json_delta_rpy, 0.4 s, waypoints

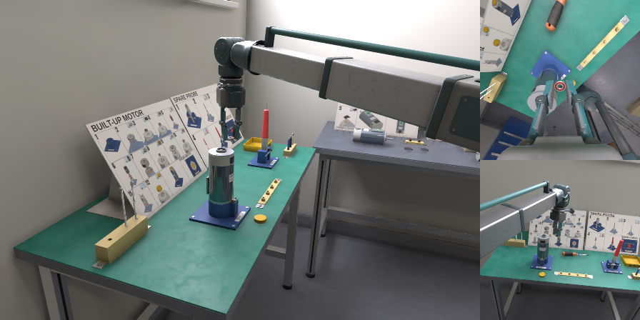R 809 -382 225, 0 0 -100, -76 -65 0, 21. Base. Camera 452 498 500, 33 -88 -35, -93 -35 2

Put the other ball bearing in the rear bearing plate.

{"arm": {"position": {"x": -4.0, "y": 72.1, "z": 7.3}, "rotation": {"roll": 0.0, "pitch": 0.0, "yaw": 4.5}, "grip": 0.12}}
